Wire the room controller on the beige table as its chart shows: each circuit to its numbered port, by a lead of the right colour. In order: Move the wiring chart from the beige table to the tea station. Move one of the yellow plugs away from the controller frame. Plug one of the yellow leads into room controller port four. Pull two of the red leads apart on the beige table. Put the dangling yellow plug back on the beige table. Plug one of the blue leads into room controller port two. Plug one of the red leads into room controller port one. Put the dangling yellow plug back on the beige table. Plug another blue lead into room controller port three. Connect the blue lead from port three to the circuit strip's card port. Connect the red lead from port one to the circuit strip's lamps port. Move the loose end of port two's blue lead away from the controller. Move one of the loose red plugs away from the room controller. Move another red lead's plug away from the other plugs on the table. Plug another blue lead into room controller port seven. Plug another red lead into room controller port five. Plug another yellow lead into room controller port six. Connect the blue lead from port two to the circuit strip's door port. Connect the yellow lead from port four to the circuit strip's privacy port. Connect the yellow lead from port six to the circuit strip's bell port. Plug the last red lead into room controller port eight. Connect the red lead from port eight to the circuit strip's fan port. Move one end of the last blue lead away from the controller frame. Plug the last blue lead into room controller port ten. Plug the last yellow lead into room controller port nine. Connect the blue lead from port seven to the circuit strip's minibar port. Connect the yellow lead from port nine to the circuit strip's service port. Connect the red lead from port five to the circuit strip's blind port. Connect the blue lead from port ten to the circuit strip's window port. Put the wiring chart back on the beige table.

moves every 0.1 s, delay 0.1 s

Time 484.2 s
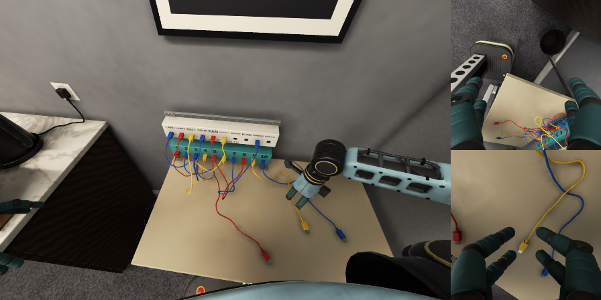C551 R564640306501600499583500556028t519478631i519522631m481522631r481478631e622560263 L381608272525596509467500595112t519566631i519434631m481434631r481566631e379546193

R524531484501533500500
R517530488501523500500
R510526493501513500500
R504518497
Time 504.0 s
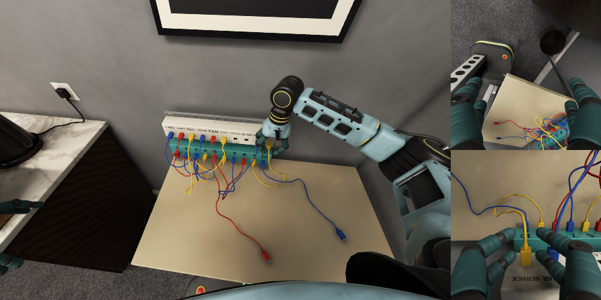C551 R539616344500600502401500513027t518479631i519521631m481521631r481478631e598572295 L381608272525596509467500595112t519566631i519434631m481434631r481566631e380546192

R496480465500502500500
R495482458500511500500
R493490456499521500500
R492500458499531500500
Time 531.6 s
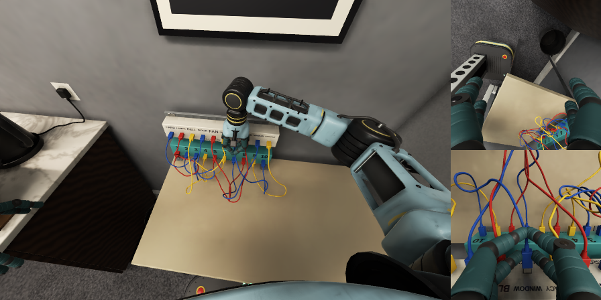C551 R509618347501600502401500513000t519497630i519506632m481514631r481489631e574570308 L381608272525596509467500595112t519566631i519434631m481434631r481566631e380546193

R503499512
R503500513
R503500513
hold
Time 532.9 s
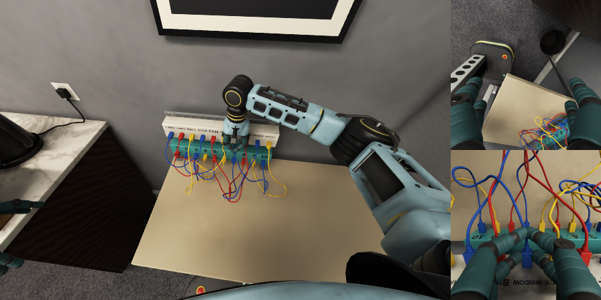C551 R509618349501600502401500513000t519497630i519506632m481514630r481489631e573569308 L381608272525596509467500595112t519566631i519434631m481434631r481566631e380546193

hold
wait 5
Rt499521486i500464472m500466479r500534477
R501500500t499505494i500484488m500482491r500517490
Rt500488500i500508498m500501499r500496499
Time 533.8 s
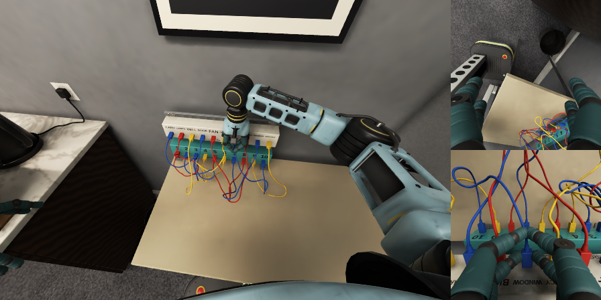C551 R509618349501600502401500513000t519495630i519505632m481514630r481488631e573569307 L381608272525596509467500595112t519566631i519434631m481434631r481566631e380546192

Rt500483501i500516499m500507500r500490500
R502500500t500485502i500517501m500508501r500490501
R502500500i500511501m500507501r500492501
Rm500503500r500497500
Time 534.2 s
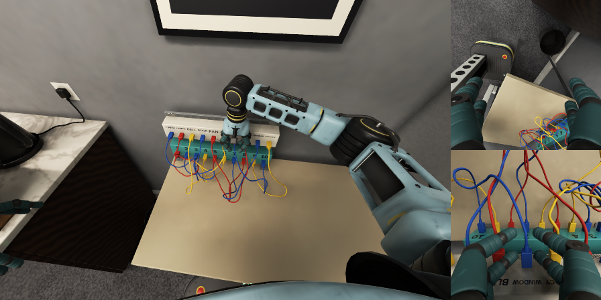C551 R509618349501600502401500513025t519479631i519520631m481521631r481479631e573569307 L381608272525596509467500595112t519566631i519434631m481434631r481566631e380546192

Rr500499500
Rm500499500
R501498499
R501496496
R500492491
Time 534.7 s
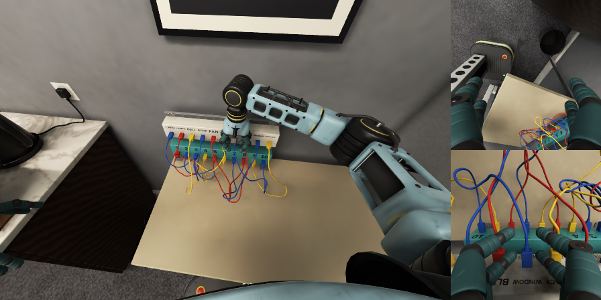C551 R509617349501600502401500513027t519478631i519521631m481521631r481479631e573569307 L381608272525596509467500595112t519566631i519434631m481434631r481566631e380546192

R499485480
R496478468501500500500
R491473458504500500500
R486470453509500499500e501490502
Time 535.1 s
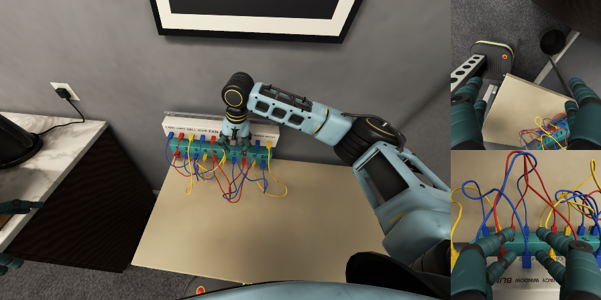C551 R507611340501600504401500513027t519478631i519521631m481521631r481479631e576568307 L381608272525596509468500595112t519566631i519434631m481434631r481566631e380546192

R481468458515499498500e496480505
R479468469519500497500e488472508
R478469482520500497500e482465509
R478469492521500497500e478462509
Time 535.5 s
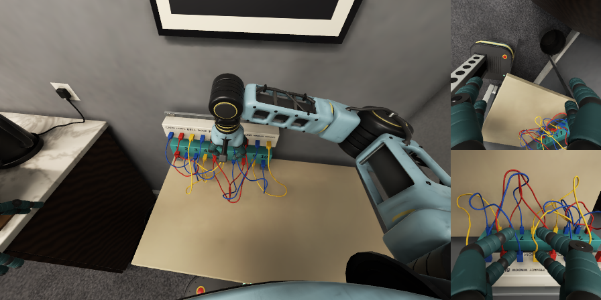C551 R500600329504597525401500513027t519478631i519521631m481521631r481478631e573560309 L381608272525596509467500595112t519566631i519434631m481434631r481566631e380546192

R478469497521500497500e475458506
R479468498522500497500e474455503
R482471496520500498500e475459500
R485477495517499499500e479467498
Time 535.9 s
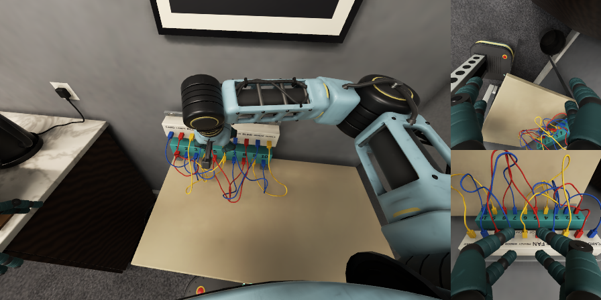C551 R492589329507587549401501513027t519478631i519521631m481521631r481478631e565545311 L381608272525596509467500595112t519566631i519434631m481434631r481566631e380546192

R490485495511499499500e485478498
hold
hold
hold
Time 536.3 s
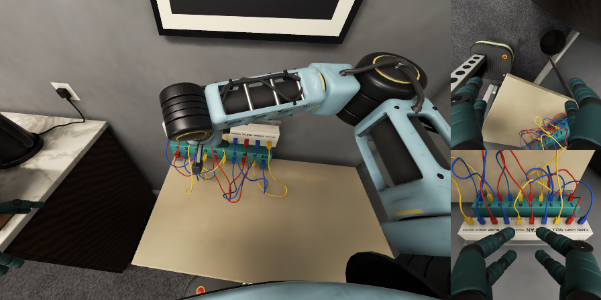C551 R490586328508582557401500513027t519478631i519521631m481521631r481478631e561540310 L381608272525596509467500595112t519566631i519434631m481434631r481566631e380546192

hold
R502498499 L501498499500499500500
R506494500499500500500 L502495501500494501500
R511488502498499500500 L503490504500487502500
R519481504497498500500 L505484508499477504500
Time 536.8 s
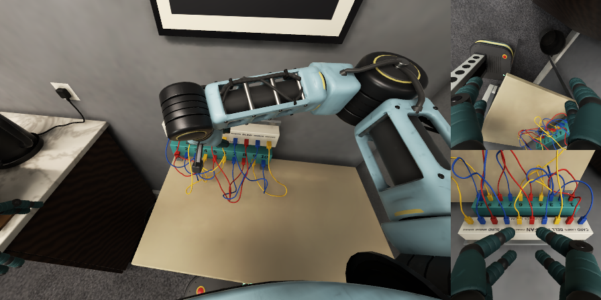C551 R490585328508582556401501512027t519478631i519521631m481521631r481478631e563539310 L381607273524597510464500593112t519566631i519434631m481434631r481566631e380545192

R524474506496497500500 L507478511499469505500
R528471507495497500500 L508475513498465505500
R529469508494497500500 L509474515497463505500
R528470508494497500500e528488490 L509474516497462505500
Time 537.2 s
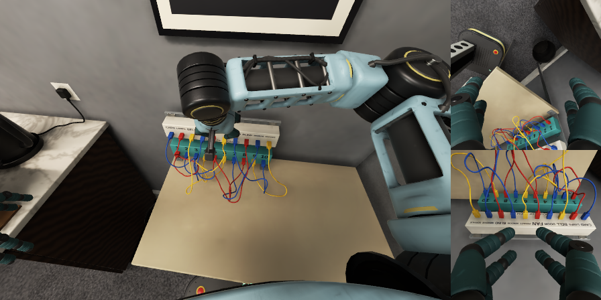C551 R498576331505585552400501509027t519478631i519521631m481521631r481478631e572537308 L383600277514598515433498575112t519566631i519434631m481434631r481566631e380544193

R528469508495496500500e527482487 L509474517496462505500
R528470508495496500500e526483486 L510474517496462504500
R528469507495497500500e523487487 L510473518495462503500
R528469507494497500500 L511474519495461503500
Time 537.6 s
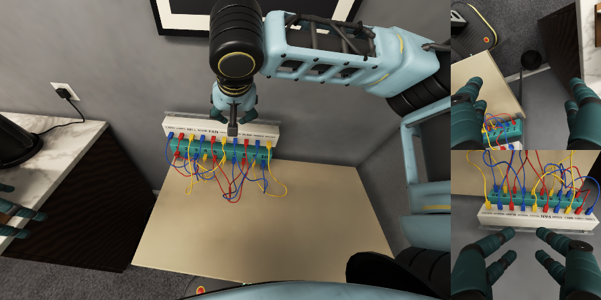C551 R507566333503588547400501504027t519478631i519521631m481521631r481478631e582532303 L385591283502599513407496538112t519566631i519434631m481434631r481566631e376546201

R528469508494497500500 L510474521494461502500
R529469508494497499500e516491489 L510474522494461502500
R528470508495497499500e515487487 L510474522494462501500
R525473506496497500500e512487488 L509476520494465501500
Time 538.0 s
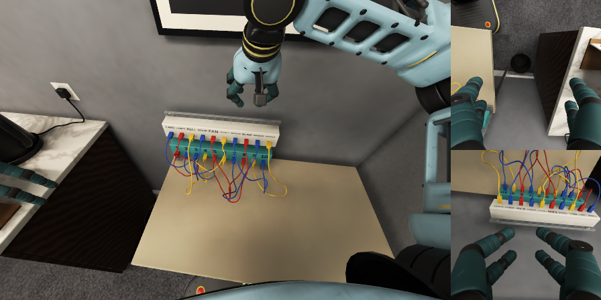C551 R516555336501592540400501500027t519478631i519521631m481521631r481478631e588529299 L388582290494600505400495492112t519566631i519434631m481434631r481566631e372550219

R522477505496497500500e510491490 L508480517495470500500e500500543
R520479504496497500500e508491491 L508482516495473499500e503486533
R522477505496498500500e507489490 L507479518495471499500e505473529
R525473506496497500500e506488490 L506476521495466499500e508467530
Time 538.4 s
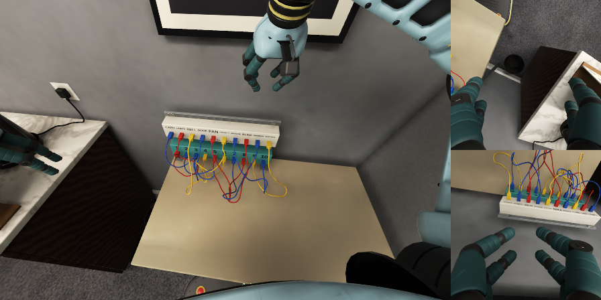C551 R524547338500594535400501496027t519478631i519521631m481521631r481478631e591525295 L391575296494600496410493457112t519566631i519434631m481434631r481566631e373548232

R528470507495497500500e505486489 L506473524495463499500e511465530
R529470507495497499500e503483487 L506473525495461498500e513466529
R528470507495497499500e501480486 L506473525495461497500e515469528
R528470507495497499500e499478486 L505473525496461496500e516472527
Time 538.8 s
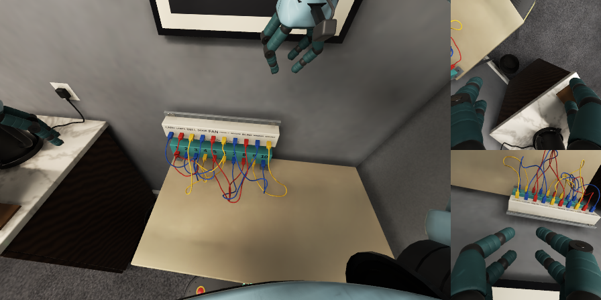C551 R533537341499596529400501492027t519478631i519521631m481521631r481478631e593519291 L393566304500599488437491423112t519566631i519434631m481434631r481566631e377536242

R527469507495496500500e497478486 L504473525497462495500e517476526
R527469507495496500500e494478487 L503474525498462495500e517479524
R528469507495497500500e490478488 L503475525498463495500e518482523
R528470507495497499500e487479490 L502475525498463495500e517484522
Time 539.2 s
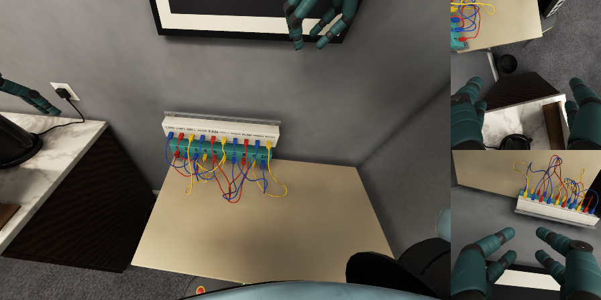C551 R542527343497597523401500488027t519478631i519521631m481521631r481478631e591512286 L394557314512598486478489403112t519566631i519434631m481434631r481566631e382528250

R524474506496498499500e486483494 L501478521499468495500
R518479504497498499500 L501483516500475496500
R511487502 L501490509500485498500
hold
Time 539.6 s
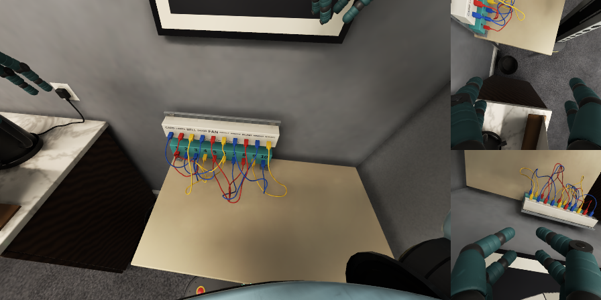C551 R550518346497598517401500485027t519478631i519521631m481521631r481478631e587508284 L394550321522597490513487402112t519566631i519434631m481434631r481566631e387525255

R502498499500500500500
L501500499501500500500
hold
hold
